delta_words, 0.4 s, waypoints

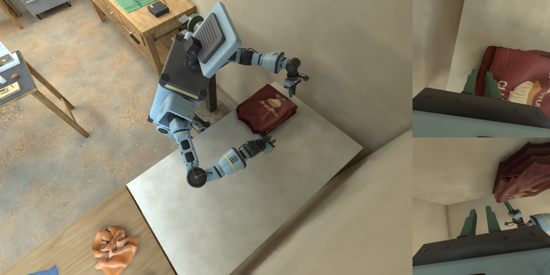R 299 1057 547, 66 53 53, -63 1 78, 22. L 502 1112 914, 19 93 -30, -78 -5 -62, 20. Base. Camera 1215, -6 88 48, 100 7 0

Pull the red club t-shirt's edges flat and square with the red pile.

R right 0 L up 10 tipright 1 B500500500
